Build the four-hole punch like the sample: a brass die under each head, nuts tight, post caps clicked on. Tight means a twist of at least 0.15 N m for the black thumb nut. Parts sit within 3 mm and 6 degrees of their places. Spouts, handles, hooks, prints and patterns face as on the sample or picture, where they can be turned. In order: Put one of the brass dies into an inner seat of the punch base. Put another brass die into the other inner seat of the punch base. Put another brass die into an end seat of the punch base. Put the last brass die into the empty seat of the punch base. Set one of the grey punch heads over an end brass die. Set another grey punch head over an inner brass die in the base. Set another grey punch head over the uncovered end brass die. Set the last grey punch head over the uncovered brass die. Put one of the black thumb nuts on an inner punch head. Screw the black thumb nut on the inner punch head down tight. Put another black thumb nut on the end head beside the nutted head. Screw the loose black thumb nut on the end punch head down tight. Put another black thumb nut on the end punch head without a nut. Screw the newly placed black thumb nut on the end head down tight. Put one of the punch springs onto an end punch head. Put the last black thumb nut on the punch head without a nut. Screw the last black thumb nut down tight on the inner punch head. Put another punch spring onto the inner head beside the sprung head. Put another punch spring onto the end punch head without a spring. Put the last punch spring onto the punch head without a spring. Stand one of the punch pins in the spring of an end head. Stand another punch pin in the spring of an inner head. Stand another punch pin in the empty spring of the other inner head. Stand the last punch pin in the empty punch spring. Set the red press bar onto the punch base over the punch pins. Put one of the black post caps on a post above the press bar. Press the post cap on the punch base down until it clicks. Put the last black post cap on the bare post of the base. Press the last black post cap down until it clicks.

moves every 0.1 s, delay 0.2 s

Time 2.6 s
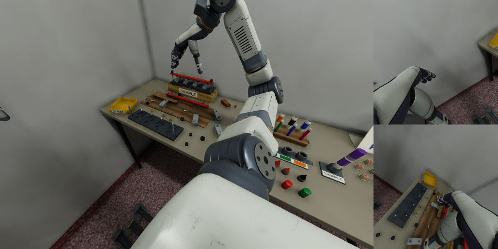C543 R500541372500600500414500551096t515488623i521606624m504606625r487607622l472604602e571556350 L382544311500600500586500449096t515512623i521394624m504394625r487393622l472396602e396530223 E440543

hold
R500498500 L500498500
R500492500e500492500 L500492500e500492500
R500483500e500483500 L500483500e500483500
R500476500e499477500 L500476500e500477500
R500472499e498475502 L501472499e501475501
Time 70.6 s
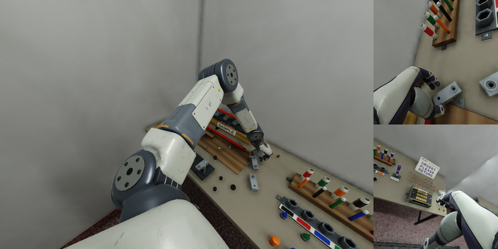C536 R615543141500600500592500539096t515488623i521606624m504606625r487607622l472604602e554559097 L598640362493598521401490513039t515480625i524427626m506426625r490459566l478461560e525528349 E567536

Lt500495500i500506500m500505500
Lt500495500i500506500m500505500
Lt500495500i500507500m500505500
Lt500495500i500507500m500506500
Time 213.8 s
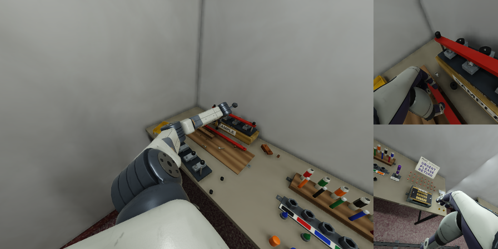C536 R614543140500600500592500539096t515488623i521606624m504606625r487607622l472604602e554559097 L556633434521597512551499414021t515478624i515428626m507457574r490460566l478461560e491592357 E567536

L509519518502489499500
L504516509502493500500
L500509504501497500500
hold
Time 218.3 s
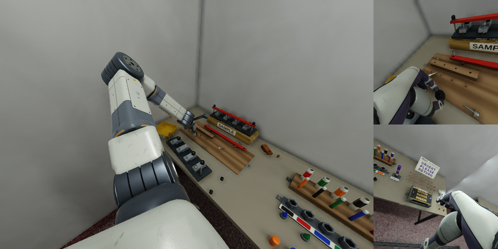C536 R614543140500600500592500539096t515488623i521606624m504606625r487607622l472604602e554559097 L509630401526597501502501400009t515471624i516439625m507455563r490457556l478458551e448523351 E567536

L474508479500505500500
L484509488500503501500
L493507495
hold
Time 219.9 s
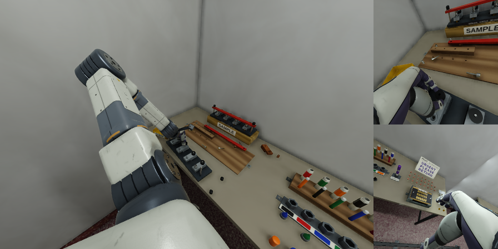C536 R614543140500600500592500539096t515488623i521606624m504606625r487607622l472604602e554559097 L497636388525597498492500400009t515471624i516439625m507455563r490457556l478458551e438523346 E567536

L500506500
L500505500
L500503500
hold
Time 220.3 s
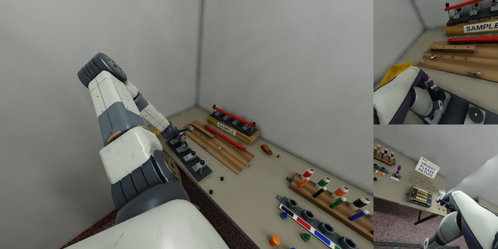C536 R614543140500600500592500539096t515488623i521606624m504606625r487607622l472604602e554559096 L497638388525597498492500400009t515471624i516439625m507455563r490457556l478458551e438525347 E567536

hold
Lt502489497i501509497
Lt500498500i500502500
Lt500502500i500498500
Lt500504500i500497500
Lt500505500i500494500m500500502r500501501l500501501
Lt500504500i500494500m500501506r500501502
Lt499501500i499496500r500502506l501502505
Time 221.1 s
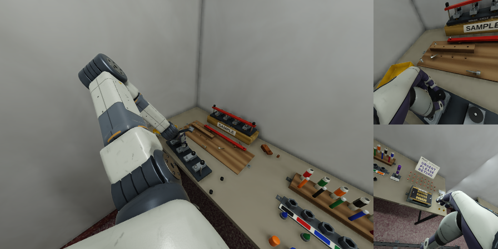C536 R614543140500600500592500539096t515488623i521606624m504606625r487607622l472604602e554559097 L497638388525597498492500400014t515474624i516436625m507455563r490457556l478458551e438526347 E567536

Lm499500506r500501504l501501504
L502499500500500502500t500499500m499500506r500501507l501501506
L504499499501500509500m500500502
L503500497501500515500m500500502r500501503l500501504
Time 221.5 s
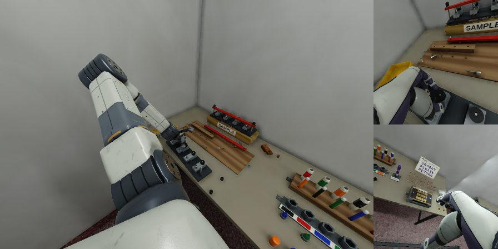C536 R614543140500600500592500539096t515488623i521606624m504606625r487607622l472604602e554559097 L497638388525597498492500400018t515476624i515431625m506456570r490459561l478460555e439525347 E567536

L495501493501500518500m500500502r500500502e522491508
L495500491501500516500
L510499489
L523500494
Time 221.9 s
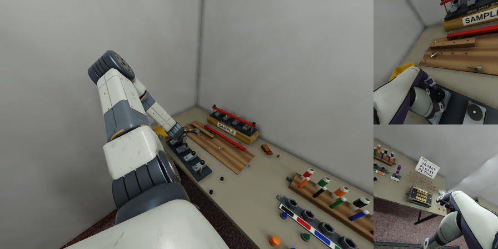C536 R614543140500600500592500539096t515488623i521606624m504606625r487607622l472604602e554559096 L496638387505600500492500400018t515476624i515430625m506457573r490460566l478461560e447522350 E567536

L520501507
L504501518i502507499
L483499519500500500500
L474499509i500501500
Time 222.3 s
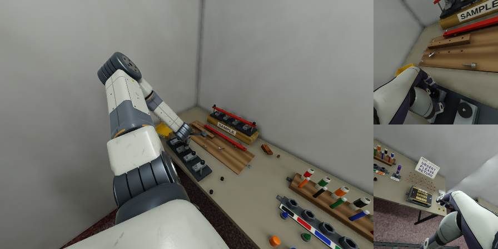C536 R614543140500600500592500539096t515488623i521606624m504606625r487607622l472604602e555558096 L502638387500600500492500400018t515476624i515429626m506457574r490460566l478461560e448526352 E567536

L480499493t497498500
L497500482t497496499
L518500481t499499500
L526500491
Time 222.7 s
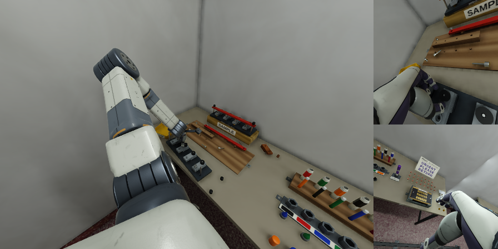C536 R614543140500600500592500539096t515488623i521606624m504606625r487607622l472604602e555558097 L495638388500600500492500400018t515476625i515431625m506457574r490460566l478461560e447522350 E567536

L521501507
L503501517i501506499
L482500519
L473499510
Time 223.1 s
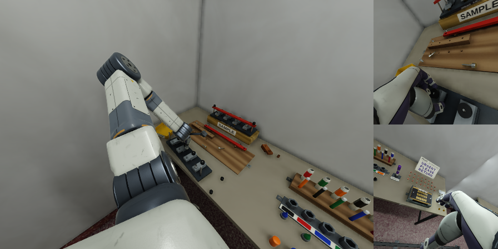C536 R614543140500600500592500539096t515488623i521606624m504606625r487607622l472604602e554558096 L502638387500600500493500400018t514476624i515430626m506457574r490460566l478461560e448526352 E567536

L480499493
L498500482t499496499
L518501480t500499499i500499500
L527500491e507511509
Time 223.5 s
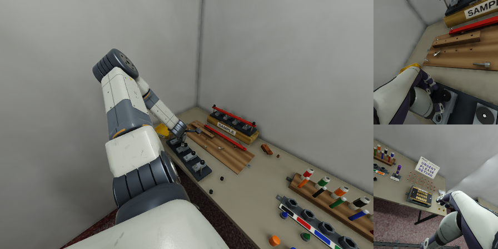C536 R614543140500600500592500539096t515488623i521606624m504606625r487607622l472604602e555558097 L495638388500600500492500400018t515477625i515431625m506457574r490460566l478461560e446523350 E567536

L520500507t500501500i500503500
L503501518i501507500
L482500519i500503500
L473500509i500501500
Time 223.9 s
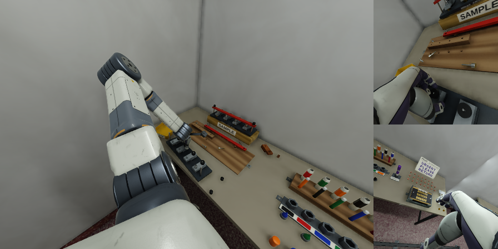C536 R614543140500600500592500539096t515488623i521606624m504606625r487607622l472604602e554559096 L502638387500600500493500400018t515476624i515429625m506457574r490460566l478461560e448526352 E567536

L480499493t498497500
L498500482
L518500481
L526500491
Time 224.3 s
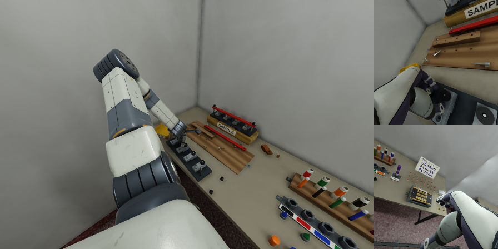C536 R614543140500600500592500539096t515488623i521606624m504606625r487607622l472604602e555559097 L495638388500600500492500400018t515477624i515431626m506457574r490460566l478461560e447523350 E567536

L520501507
L503501517i501506499
L483500519
L474499509i500501500
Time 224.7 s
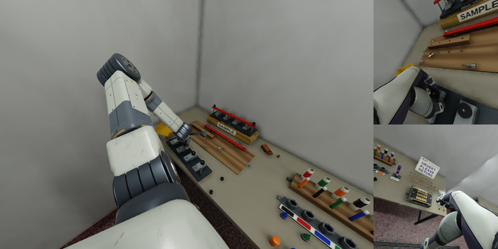C536 R614543140500600500592500539096t515488623i521606624m504606625r487607622l472604602e554559096 L502638387500600500493500400018t515476624i515430626m506457574r490460566l478461560e447526352 E567536

L480499493
L497500482t498496499
L517501481
L526500492
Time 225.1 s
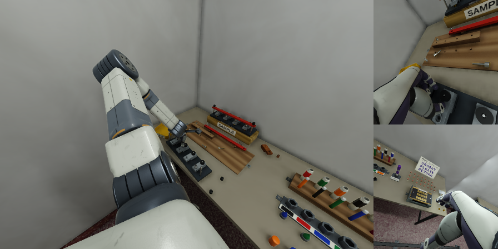C536 R614543140500600500592500539096t515488623i521606624m504606625r487607622l472604602e554559097 L495638388500600500492500400018t515476625i515431626m506457574r490460566l478461560e446523350 E567536

L521500507t500501500
L504500517i501506499
L483500519
L473500509i500500499
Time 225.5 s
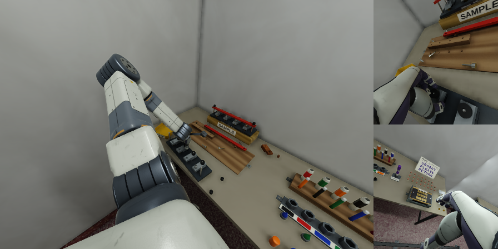C536 R614543140500600500592500539096t515488623i521606624m504606625r487607622l472604602e554559096 L502638387500600500493500400018t515476624i515430626m506457574r490460566l478461560e447527352 E567536

L479500493i500499500
L496500482t498495500
L518500481t500498500
L526500491
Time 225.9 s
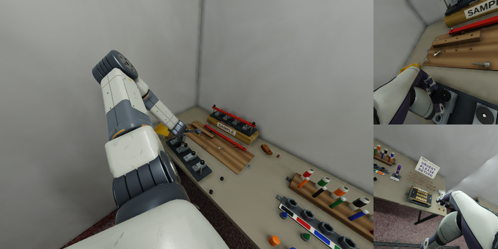C536 R614543140500600500592500539096t515488623i521606624m504606625r487607622l472604602e555559097 L495638388500600500492500400019t515477624i515430625m506457574r490460566l478461560e446523350 E567536

L521501507i500503500e506509507
L504501518i501507499
L483500519i500503500
L473499509t500501500i500501500
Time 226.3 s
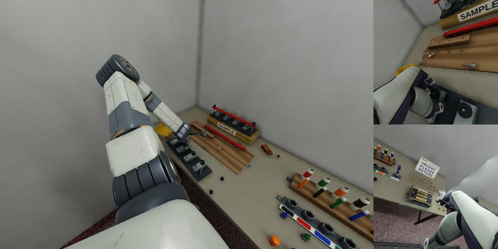C536 R614543140500600500592500539096t515488623i521606624m504606625r487607622l472604602e554559096 L502638387500600500493500400018t515475624i515429626m506457574r490460566l478461560e447526352 E567536

L479499493
L496500482t497495499
L518501481t499498500
L526500491t500499500
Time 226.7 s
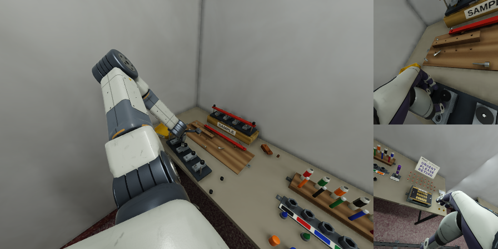C536 R614543140500600500592500539096t515488623i521606624m504606625r487607622l472604602e555558097 L495638388500600500492500400019t515477624i515431626m506457574r490460566l478461560e446523350 E567536

L521500507
L504501517
L483500519
L473499509
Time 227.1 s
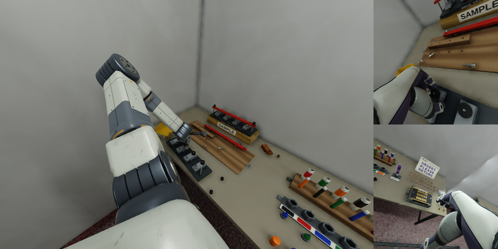C536 R614543140500600500592500539096t515488623i521606624m504606625r487607622l472604602e554558096 L502638387500600500493500400018t515476624i515430626m506457574r490460566l478461560e447527352 E567536

L479499493
L497500482
L518501481
L524501490
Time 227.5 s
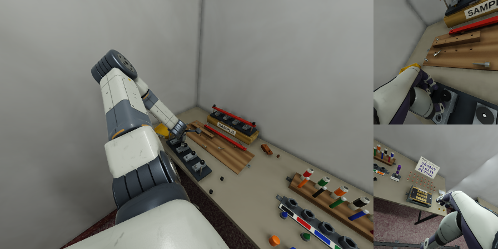C536 R614543140500600500592500539096t515488623i521606624m504606625r487607622l472604602e555558097 L495638388500600500492500400018t515476624i515430626m506457574r490460566l478461560e445523350 E567536

L511501504
L496501511
L492500509i501505499
Li500501500
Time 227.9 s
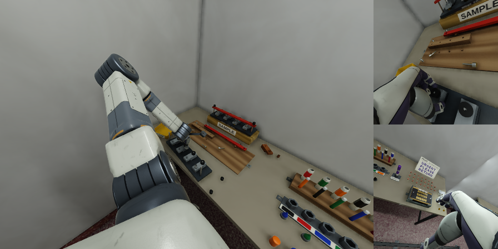C536 R614543140500600500592500539096t515488623i521606624m504606625r487607622l472604602e554558096 L500638386500600500493500400018t515476624i515429626m506457574r490460566l478461560e446526351 E567536

hold
hold
L493500497
L488499493
